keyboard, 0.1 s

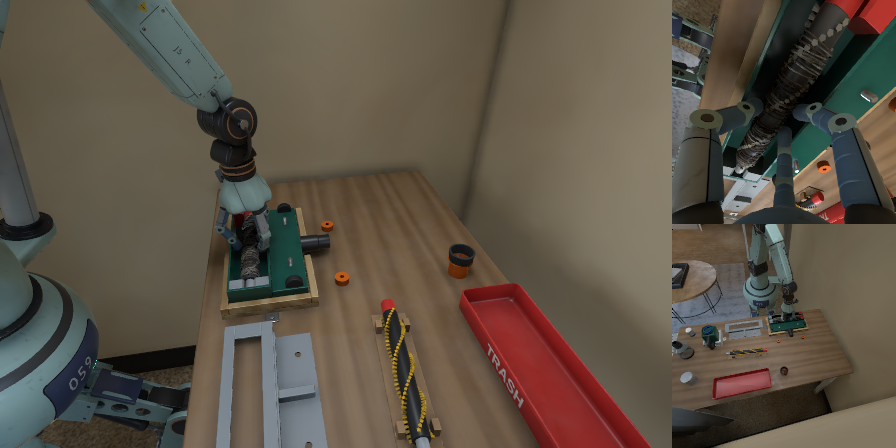R -165 467 616, 6 100 1, 98 -6 18, 33, tips 0 -34 147, 17 10 147, -16 11 148. Base. Camera 517, 0 57 82, 100 1 0

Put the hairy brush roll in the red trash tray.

> x17 index -2 -1 0 middle 1 -1 0
